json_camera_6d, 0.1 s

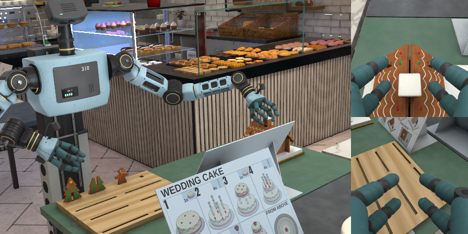R -312 144 1504, 87 44 22, 10 27 -96, 24, tips 19 -20 131, 19 20 131, -19 20 131, -19 -20 131. L 397 4 2001, 51 75 -42, -78 21 -58, 51, tips 18 34 131, 19 -34 131, -19 -34 131, -19 34 131. Base. Camera 736, -5 -96 -28
{"right": {"position": [-0.312, 0.144, 1.504], "rotation": [0.482, -0.855, -0.194, 0.102, 0.274, -0.956], "gripper": 0.024, "thumb": [0.019, -0.020, 0.131], "index": [0.019, 0.020, 0.131], "middle": [-0.019, 0.020, 0.131], "ring": [-0.019, -0.020, 0.131]}, "left": {"position": [0.397, 0.004, 2.001], "rotation": [0.354, -0.625, -0.696, -0.784, 0.207, -0.585], "gripper": 0.051, "thumb": [0.018, 0.034, 0.131], "index": [0.019, -0.034, 0.131], "middle": [-0.019, -0.034, 0.131], "ring": [-0.019, 0.034, 0.131]}, "base": [0.000, 0.000, 0.000]}

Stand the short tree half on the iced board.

{"right": {"position": [-0.313, 0.144, 1.504], "rotation": [0.481, -0.855, -0.193, 0.102, 0.274, -0.956], "gripper": 0.025, "thumb": [0.019, -0.019, 0.131], "index": [0.019, 0.020, 0.131], "middle": [-0.019, 0.020, 0.131], "ring": [-0.019, -0.020, 0.130]}, "left": {"position": [0.394, -0.009, 2.002], "rotation": [0.354, -0.625, -0.696, -0.784, 0.207, -0.585], "gripper": 0.052, "thumb": [0.018, 0.034, 0.131], "index": [0.019, -0.034, 0.131], "middle": [-0.019, -0.034, 0.131], "ring": [-0.019, 0.034, 0.131]}, "base": [0.000, 0.000, 0.000]}
